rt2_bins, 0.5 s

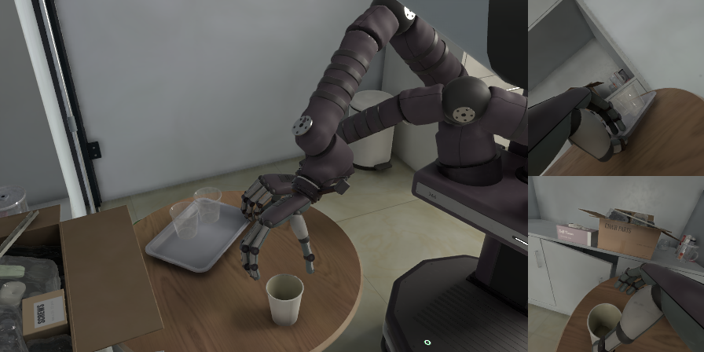R 732 -118 823, 32 37 -87, 91 -37 18, 98, tips 15 -15 140, 21 99 141, 4 99 141, -13 99 136, -27 102 121. L 591 -407 726, 60 -23 -76, -71 28 -64, 8, tips 15 -29 139, 22 -50 141, 4 -53 140, -13 -49 136, -27 -48 121. Camera 1219 451 1528, -52 -66 -55, -78 63 -2

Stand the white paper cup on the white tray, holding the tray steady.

0 128 129 128 128 128 128 35 128 128 128 128 128 128 128 128 128 128 128 128 128 128 128 128 128 128 128 128 128 255 128 128 128 128 128 128 128 128 128 128 128 128 128 128 128
